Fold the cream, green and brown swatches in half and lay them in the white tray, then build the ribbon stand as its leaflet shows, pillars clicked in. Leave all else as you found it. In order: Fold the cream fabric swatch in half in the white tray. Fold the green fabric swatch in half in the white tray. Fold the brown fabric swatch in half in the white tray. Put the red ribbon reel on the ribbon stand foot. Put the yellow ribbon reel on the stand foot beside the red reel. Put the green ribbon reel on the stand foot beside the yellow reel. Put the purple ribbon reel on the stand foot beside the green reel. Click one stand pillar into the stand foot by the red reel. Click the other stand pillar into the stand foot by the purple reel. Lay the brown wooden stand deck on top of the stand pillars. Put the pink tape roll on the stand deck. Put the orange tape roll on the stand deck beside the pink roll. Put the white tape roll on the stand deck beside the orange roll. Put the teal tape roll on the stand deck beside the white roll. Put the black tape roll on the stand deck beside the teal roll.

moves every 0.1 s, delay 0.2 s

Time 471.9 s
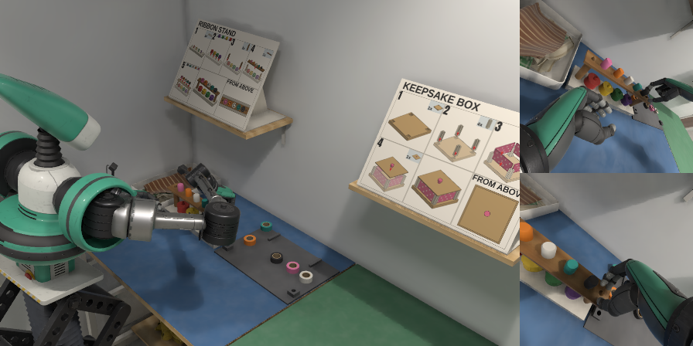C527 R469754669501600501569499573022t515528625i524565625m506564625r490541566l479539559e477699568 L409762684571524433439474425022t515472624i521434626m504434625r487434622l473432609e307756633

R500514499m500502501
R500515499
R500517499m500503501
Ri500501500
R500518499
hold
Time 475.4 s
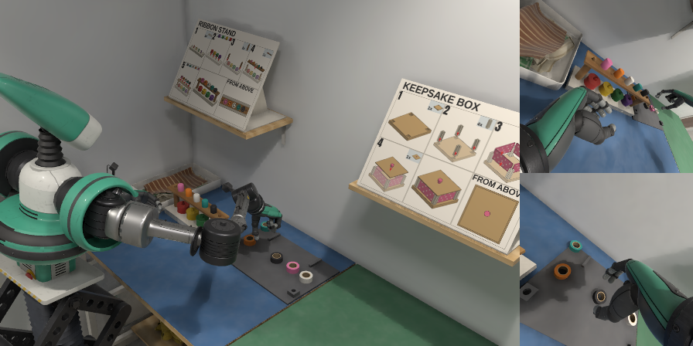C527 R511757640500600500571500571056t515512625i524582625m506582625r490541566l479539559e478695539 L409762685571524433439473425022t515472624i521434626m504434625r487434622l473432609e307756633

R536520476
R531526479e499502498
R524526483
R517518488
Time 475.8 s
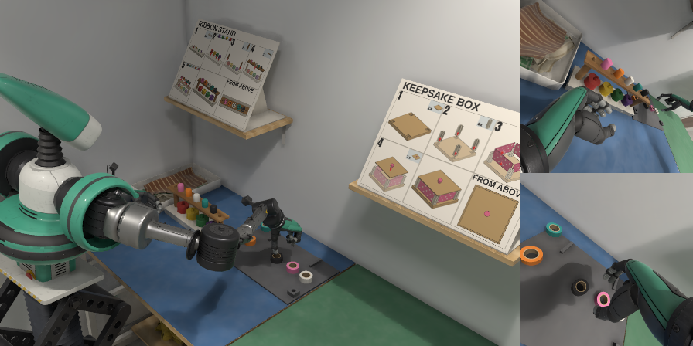C527 R525766630499600500571501570056t515512625i524582625m506582625r490541566l479539559e477696536 L409762685571524433439473425022t515472624i521434626m504434625r487434622l473432609e307756633

R508511494
R503504498
hold
hold
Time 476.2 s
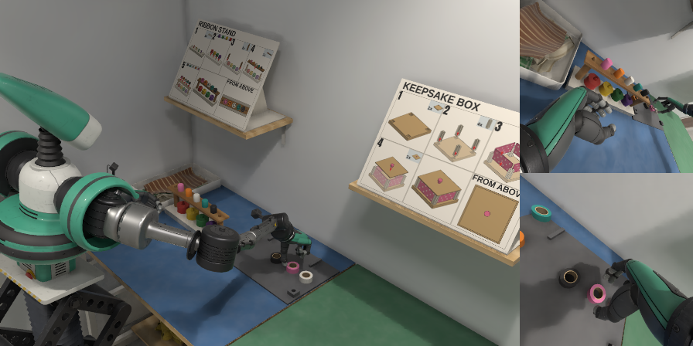C527 R530771627500600500571500570056t515512625i524582625m506582625r490541566l479539559e477697537 L409762685571524433439473425022t515472624i521434626m504434625r487434622l473432609e307756633

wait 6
R500503500
R500507501
R499513502
R499515502
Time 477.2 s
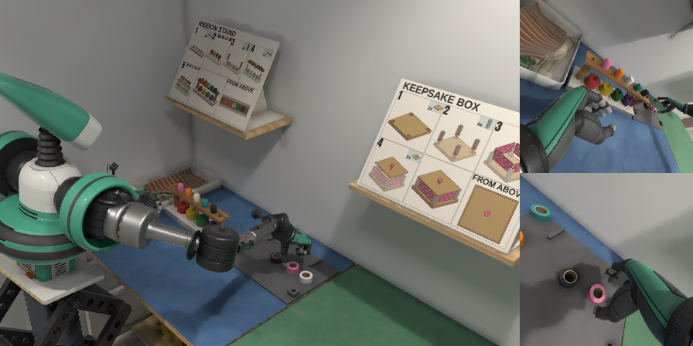C527 R530772627500600500571500570056t515512625i524582625m506582625r490541566l479539559e477697537 L409762685571524433439473425022t515472624i521434626m504434625r487434622l473432609e307756633

R500514501
R500511500
hold
R500502500
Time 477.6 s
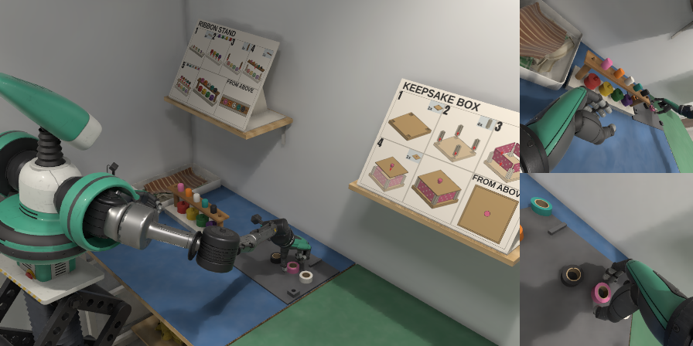C527 R530777628500600500571501570056t515512625i524582625m506582625r490541566l479539559e477699539 L409762685571524433439473425022t515472624i521434626m504434625r487434622l473432609e307756633

hold
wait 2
Rt500504500i500495500m500495500
hold
Rt500504500i500495500m500495500
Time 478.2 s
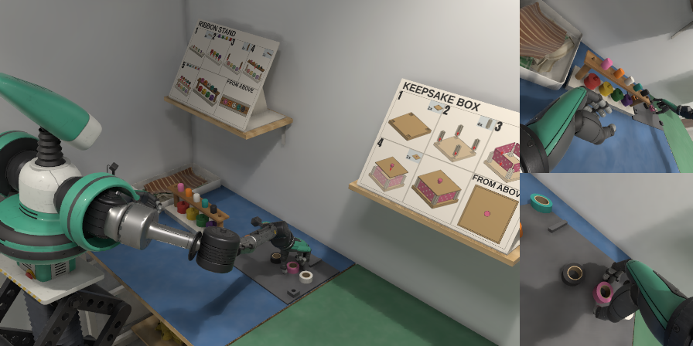C527 R530778628500600500571500570054t515512625i524582625m506582625r490541566l479539559e477700539 L409762685571524433439473425022t515472624i521434626m504434625r487434622l473432609e307756633

Rt500504500i500495500m500495500
Rt500504500m500495500
Rt500504500i500496500m500495500
Rt500504500i500496500m500495500
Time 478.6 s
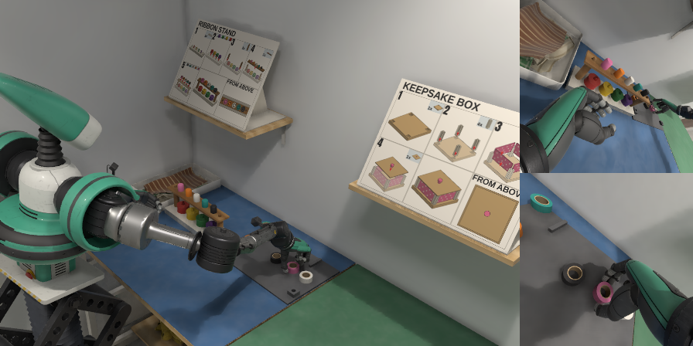C527 R530778628500600500571500570042t515517625i524575625m506574625r490541566l479539559e477700539 L409762685571524433439473425022t515472624i521434626m504434625r487434622l473432609e307756633

Rt500504500i500496500m500495500
Rt499500500i500496500m500501500
Rt500503499i500499500m500499499
Rt500511498i500497499m500496498r500500499l500501499
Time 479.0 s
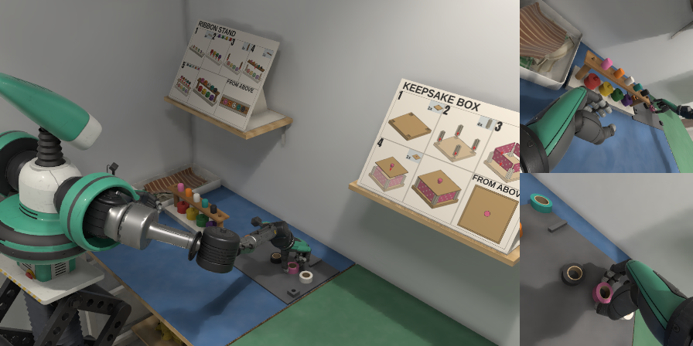C527 R530778628500600500571500570037t515519625i524571625m506571626r490541566l479539559e477700539 L409762685571524433439473425022t515472624i521434626m504434625r487434622l473432609e307756633

Rt501517497i499495499m500492498r500500497l500500497
Rt501513498m500494499l501500497
Rm500493499r500500497l501500497
Ri499494499m500493498r500500497l501501497
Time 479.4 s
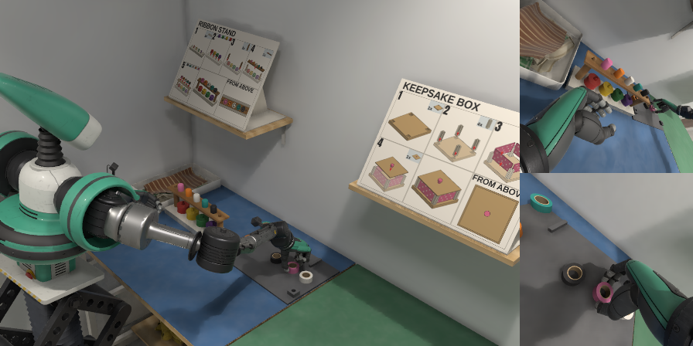C527 R530778628500600500571500570035t515521624i524572625m506571625r490541563l479539557e477700539 L409762685571524433439473425022t515472624i521434626m504434625r487434622l473432609e307756633

Rt501512498
Rt501513498r499500497l500500498
R500498500t501514497i500493499m500493498r499500497l500500498
R500489500l500500498
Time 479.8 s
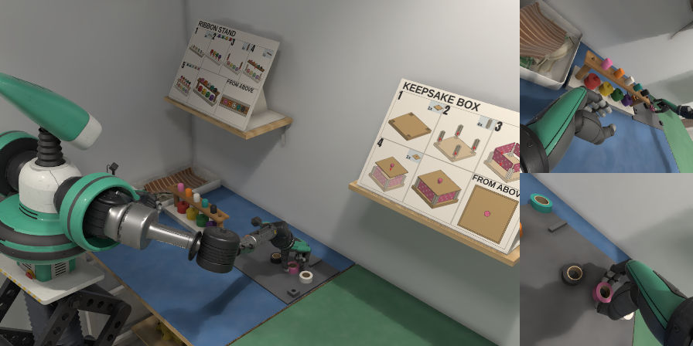C527 R530778628500600500571500570035t515521624i523571625m506571625r490540560l479540554e477700539 L409762685571524433439473425022t515472624i521434626m504434625r487434622l473432609e307756633

R498479501r500501498l500501498
R489470507t501515497i499493498
R479468513m500492498r500501499l500501499
R469469519500499500500t501516496r500501499l500501499
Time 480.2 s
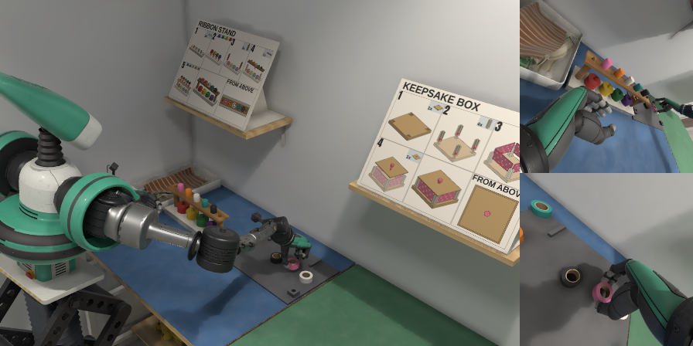C527 R529771629500600500571500570035t515521624i524571625m506571625r490541557l479540552e477697537 L409762685571524433439473425022t515472624i521434626m504434625r487434622l473432609e307756633

R464473522t501517496i499492498m500491497
R461475524500499500500r500501499e503493508
R461475525500499500500r500501499
R460475525500498501500
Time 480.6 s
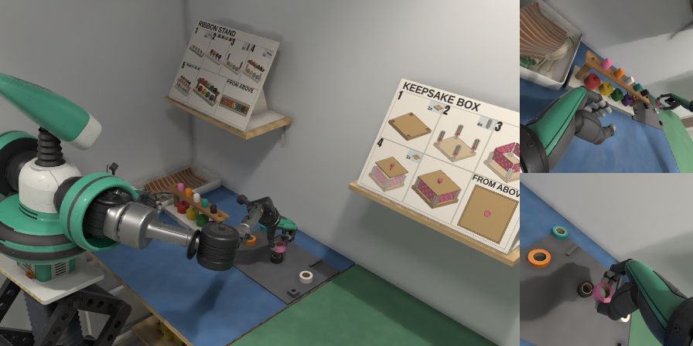C527 R515760637500600500571500571035t515521624i524571625m507571625r490542556l478541551e477695537 L409762685571524433439473425022t515472624i521434626m504434625r487434622l473432609e307756633

R460475524
R460476524
R461476524500499500500
R460480526
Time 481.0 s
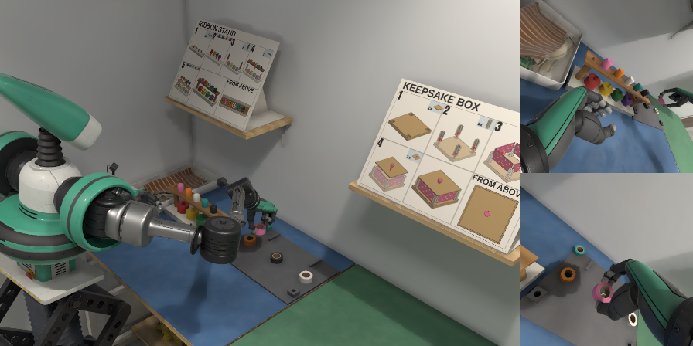C527 R499750647500600500570500572035t515521624i524571625m507571625r490543556l478541551e479694543 L409762685571524433439473425022t515472624i521434626m504434625r487434622l473432609e307756633

R460485528e502498531
R460491531e501498535
R460493532
R460496533499499501500
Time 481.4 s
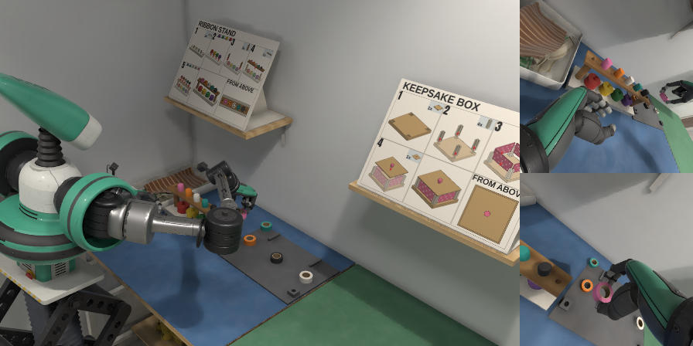C527 R483743658501600501569499572035t515521624i524571625m507571625r490543556l478541551e479693555 L409762685571524433439473425022t515472624i521434626m504434625r487434622l473432609e307756633

R461496535
R463498536
R464499537
R464500538e484500544
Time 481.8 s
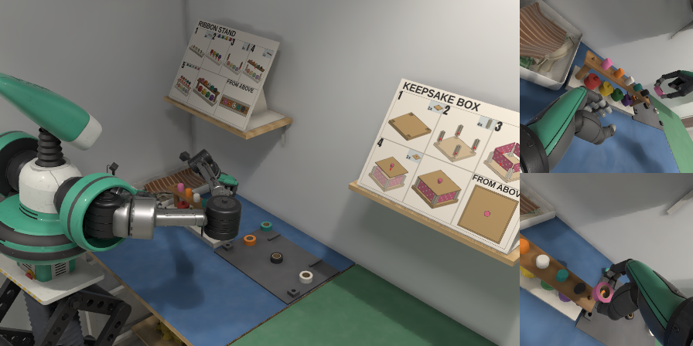C527 R467742672500600500569500573035t515521624i524571625m507571625r490543556l478541551e477695572 L409762685571524433439473425022t515472624i521434626m504434625r487434622l473432609e307756633

R464501538e481499544
R465500538t502517496e478499543
R465500538e475501541
R464499538e471500540
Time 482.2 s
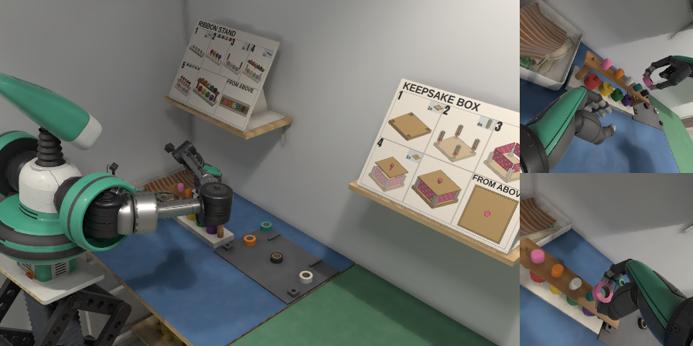C527 R453742688500600499569500573035t516521624i524571625m507571625r490543556l478541551e469695590 L409762685571524433439473425022t515472624i521434626m504434625r487434622l473432609e307756633

R464500538e468500539
R464501538e465499537
R466502536e463499534
R473504529
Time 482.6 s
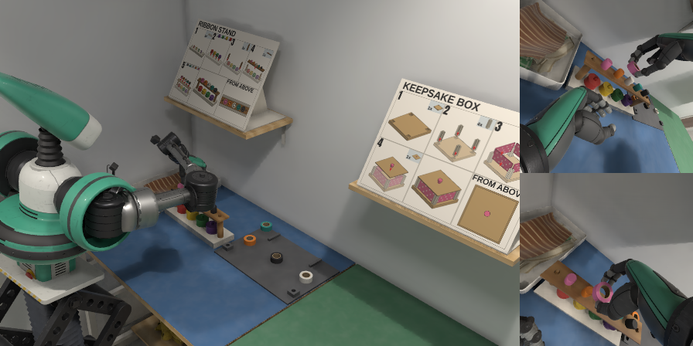C527 R439742704500600499569500573035t516521624i524571625m507571625r490543556l478541551e456695606 L409762685571524433439473425022t515472624i521434626m504434625r487434622l473432609e307756633

R481508520501500501500
R491508509
R498503503
hold
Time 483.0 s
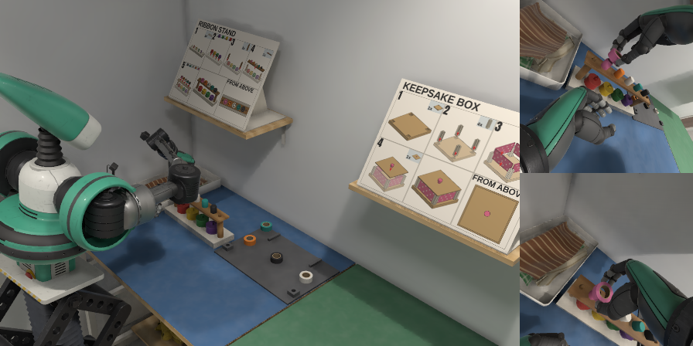C527 R430745713500600499569501573035t516521624i524571625m507571625r490543556l478541551e446696614 L409762685571524433439473425022t515472624i521434626m504434625r487434622l473432609e307756633

hold
hold
hold
hold
hold
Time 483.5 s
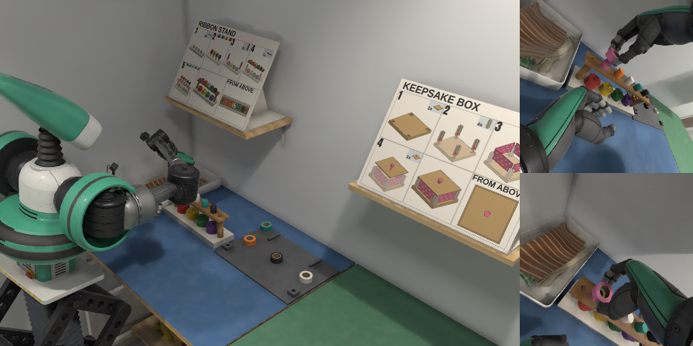C527 R430745713500600500569500573035t516521624i524571625m507571625r490543556l478541551e446696614 L409762685571524433439473425022t515472624i521434626m504434625r487434622l473432609e307756633

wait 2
R499501500500500499500
R499503499500500498500
R499504499
R500503499
R500503500
R500503500
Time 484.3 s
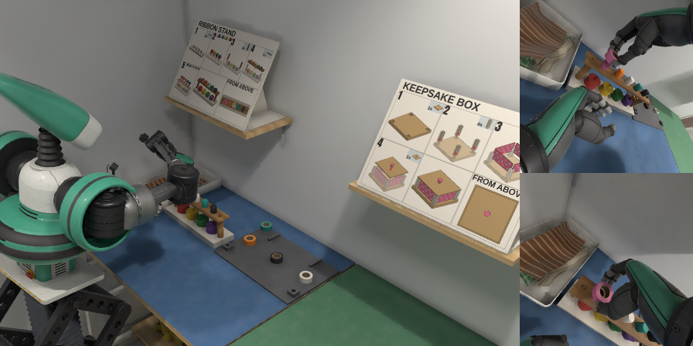C527 R430746712501600500569499573035t516521624i524571625m507571625r490543556l478541551e446696614 L409762685571524433439473425022t515472624i521434626m504434625r487434622l473432609e307756633

R500504500
R500504500
hold
hold
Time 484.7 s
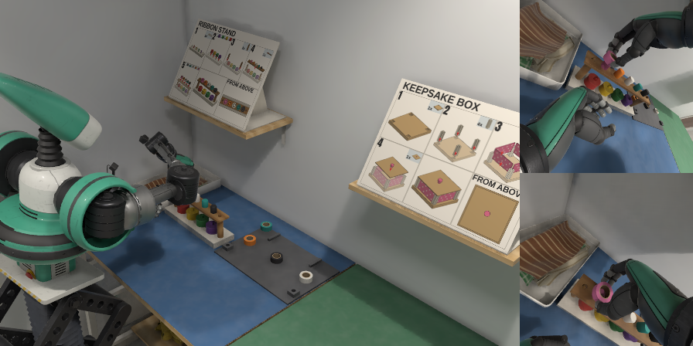C527 R430747713501600500568499573035t516521624i524571625m507571625r490543556l478541551e446697614 L409762685571524433439473425022t515472624i521434626m504434625r487434622l473432609e307756633

hold
R500502499
R500504499
R500507500
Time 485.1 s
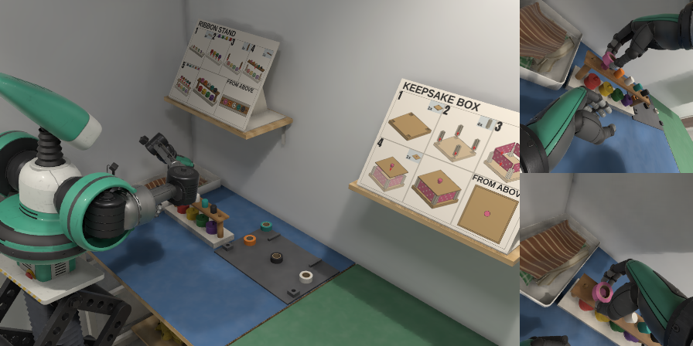C527 R430748713501600500569499573035t516521624i524571625m507571625r490543556l478541551e446697614 L409762685571524433439473425022t515472624i521434626m504434625r487434622l473432609e307756633

R500509500
R499509500
R499506500
R500503500
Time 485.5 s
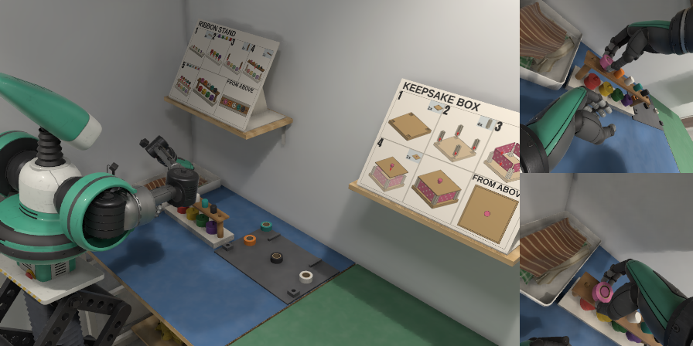C527 R430751712501600500569499573035t516521624i524571625m507571625r490543556l478541551e445699614 L409762685571524433439473425022t515472624i521434626m504434625r487434622l473432609e307756633

hold
hold
hold
Rt500509499i499496500m500496499
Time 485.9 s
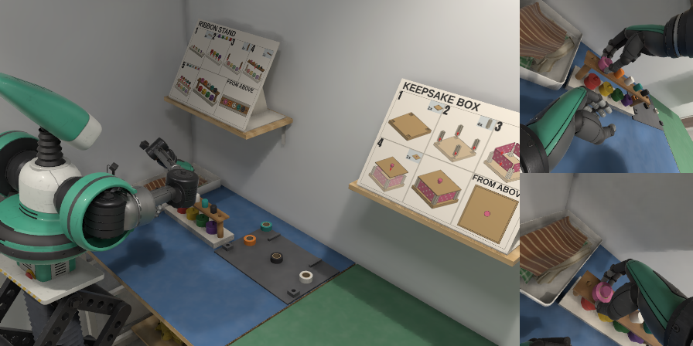C527 R430752713501600500568499573035t516521624i524571625m507571625r490543556l478541551e445699614 L409762685571524433439473425022t515472624i521434626m504434625r487434622l473432609e307756633

Rt500499500i500499500m500499500
Ri500501500m500501500
Rt500499500i500502500m500502500
Rt500499500i500503500m500503500
Rt500498500i500503500m500503500
Rt500494500i500506500m500507500r500500503l500500502
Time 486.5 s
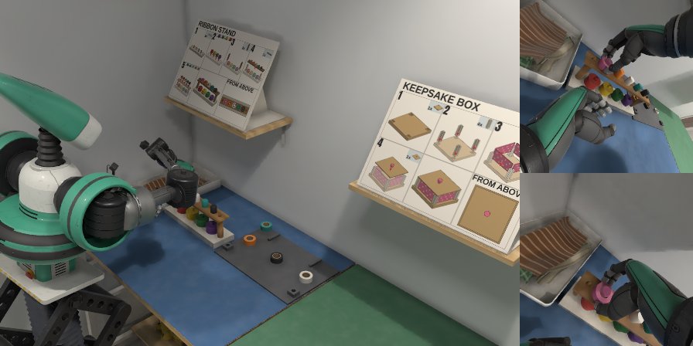C527 R430752713501600500569499573040t516518625i524573625m507573625r490543556l478541551e445699614 L409762685571524433439473425022t515472624i521434626m504434625r487434622l473432609e307756633

Rt499495500i500506500r500499504l500499503
Rr500498507l501498506
hold
Rr500500504l500500503
